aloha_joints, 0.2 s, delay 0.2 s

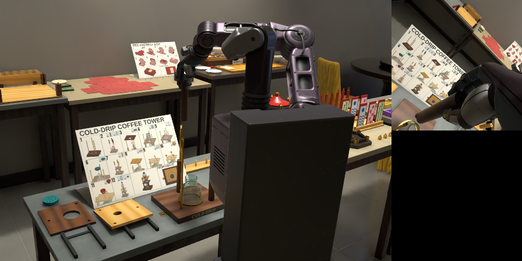R joints 138 20 -107 96 103 -68 60, 480 32 476, 0 0 -100, 96 26 0, 16, tips 13 24 105, 20 54 105, 5 53 105, -8 34 51, -17 32 46. Torso joints 631. Base. Camera -759 437 777, 89 -32 -33, -33 -94 3
[2.412, 0.346, -1.864, 1.676, 1.802, -1.184, 1.049, 0.20, 0.013, 0.024, 0.105, 0.020, 0.054, 0.105, 0.005, 0.053, 0.105, -0.008, 0.034, 0.051, -0.017, 0.032, 0.046, 0.631, 0.000, 0.000, 0.000]

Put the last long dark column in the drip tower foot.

[2.372, 0.347, -1.918, 1.786, 1.706, -1.103, 1.166, 0.02, 0.014, 0.035, 0.102, 0.019, 0.048, 0.104, 0.005, 0.049, 0.103, -0.008, 0.034, 0.051, -0.016, 0.032, 0.046, 0.631, 0.000, 0.000, 0.000]
